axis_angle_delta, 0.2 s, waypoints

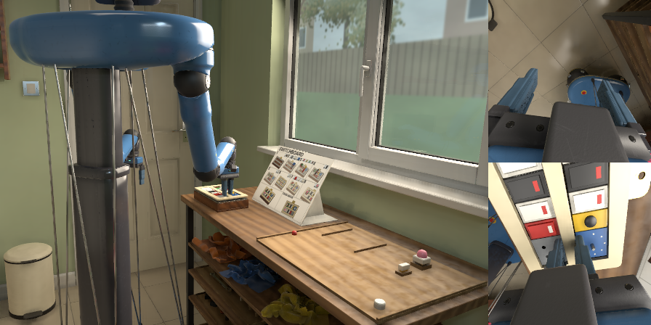R 553 -151 66, -1 -1 -100, 77 -64 0, 19. L 535 350 76, 0 0 -100, 0 -100 0, 94. Base. Camera -1106 -829 548, 92 33 -18, 34 -94 2

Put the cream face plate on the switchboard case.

right position: 0.0 0.0 0.1; rotation: 0.70 -0.71 0.04 0.2; gripper: 3.4
left position: 0.0 0.0 0.0
base: 0.0 0.0 0.0
